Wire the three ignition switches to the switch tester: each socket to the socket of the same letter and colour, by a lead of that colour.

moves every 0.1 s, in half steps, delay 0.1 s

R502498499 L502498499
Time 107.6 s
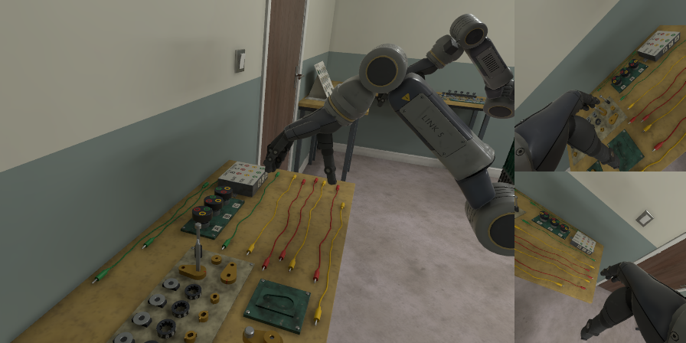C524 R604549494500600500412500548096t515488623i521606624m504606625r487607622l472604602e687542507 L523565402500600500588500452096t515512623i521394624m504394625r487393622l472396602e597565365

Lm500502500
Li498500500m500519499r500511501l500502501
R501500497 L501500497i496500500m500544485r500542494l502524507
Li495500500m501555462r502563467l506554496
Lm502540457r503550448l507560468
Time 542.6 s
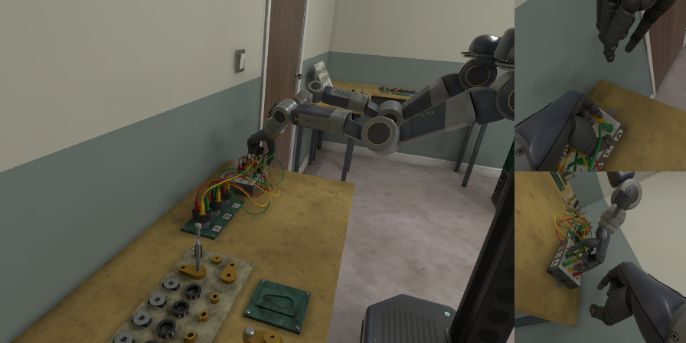C524 R517595566440580501455467417018t515524625i515570625m507543574r490541566l479539560e629574569 L508613535506599508569501428022t515480624i515429625m506458573r490460565l478461559e583564463

R520484496502506499500 L483448474t500499500m500499501
R525480494500508500500 L487424464500504506500e482486470
R527476494500510500500 L494414454500508513500t500497500
R531472492500510500500 L503424434500512519500t500497501
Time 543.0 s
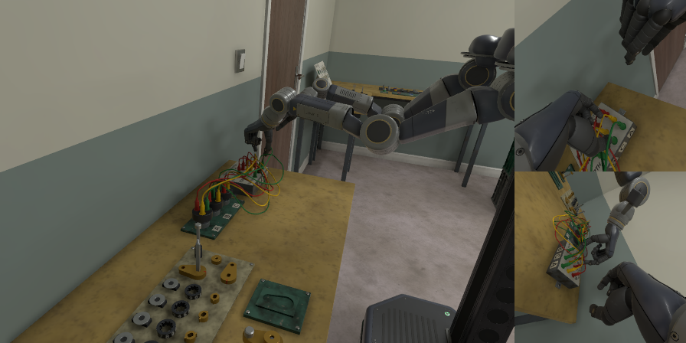C524 R521591566441580504451468419018t515524625i515570625m507543574r490541566l479539560e632577569 L505600530503600508567504426021t515480624i516430625m506457574r490460566l479461560e581562459

R534468494500512500500 L506438417499516523500
R536466493500514500500 L508452405498518528500
R537466493500516500500 L509462401498518528500
R537468493500516500500 L508466397498518528500
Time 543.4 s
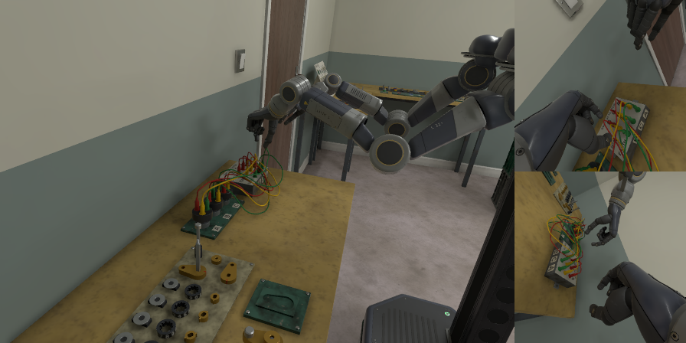C524 R528584565441580510444468424018t515524625i515570625m507543574r490541566l479539560e638582568 L505587511485598508556515419019t516477625i516430625m506457574r490460566l479461560e582570444

R536468493500516500500 L508466397499520530500
R532470494500514500500 L508468397499520530500e530526436
R532472494500512500500 L508470399499520530500e530522441
R530476495500510500500 L508470399499520530500e530518449
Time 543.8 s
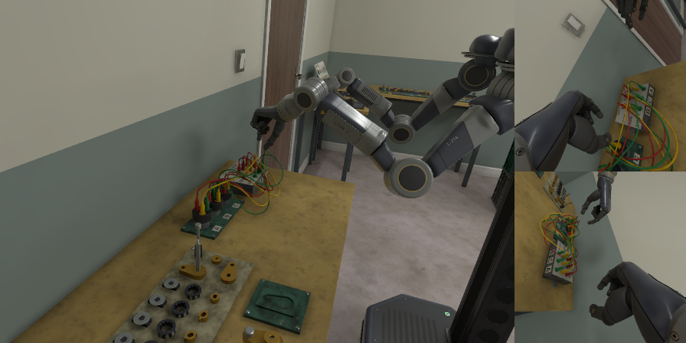C524 R535577564442580517435468431018t515524625i515570625m507543574r490541566l479539560e642586567 L506580488464592511539526412019t516477625i516430625m506457574r490460566l479461560e589578429

R526478496500508500500 L507468400498518528500e526514454
R522480497500508500500 L505470408499514523500e520506462
R518484498500506500500 L504476419500512519500
R516486497500504500500 L505480436498510513500
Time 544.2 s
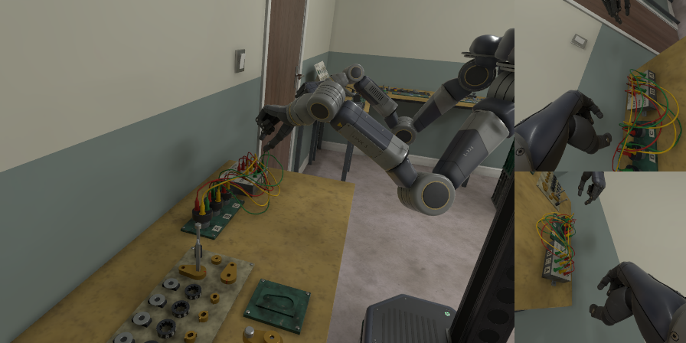C524 R541572563444580521431468436018t515524625i515570625m507543574r490541566l479539560e644588566 L506573465446583517520532407019t516477625i516430625m506457574r490460566l479461560e597581417

R514488498500504500500 L505484455499506509500
R508492500 L503490476499504504500
hold
L502498499500500500500
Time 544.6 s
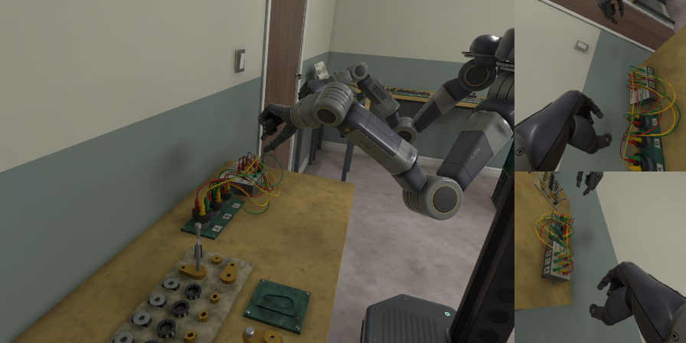C524 R543571562444580522429468437018t515524625i515570625m507543574r490541566l479539560e645588566 L506571459443580518515532406019t516477625i516430625m506457574r490460566l479461560e597581415

hold
L503498501
hold
R503498501 L503498503
R503500503 L501500504
L501500504
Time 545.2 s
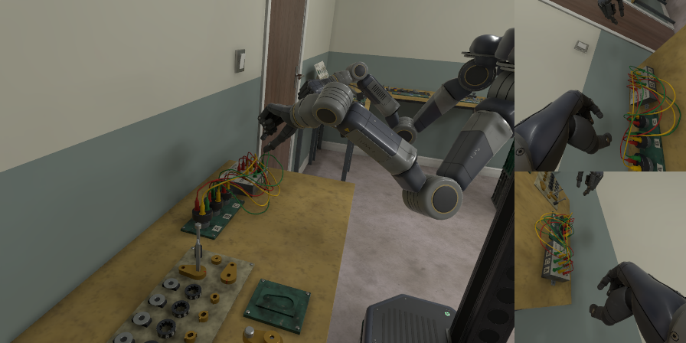C524 R542571563444580522429468437018t515524625i515570625m507543574r490541566l479539560e645588566 L506571459443580518516532407019t516477625i516430625m506457574r490460566l479461560e597581415

hold
hold
hold
hold
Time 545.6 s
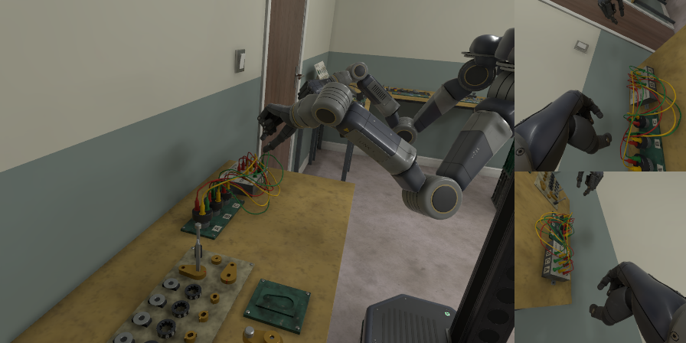C524 R543571563444580522429468437018t515524625i515570625m507543574r490541566l479539560e645588566 L506571460443580518516532407019t516477625i516430625m506457574r490460566l479461560e597581415

hold
hold
hold
hold
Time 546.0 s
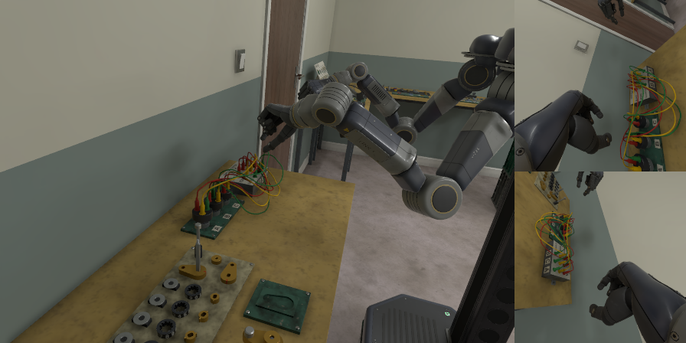C524 R543571563444580522429468437018t515524625i515570625m507543574r490541566l479539560e645588566 L506571459443580518516532407019t516477625i516430625m506457574r490460566l479461560e597581415

done
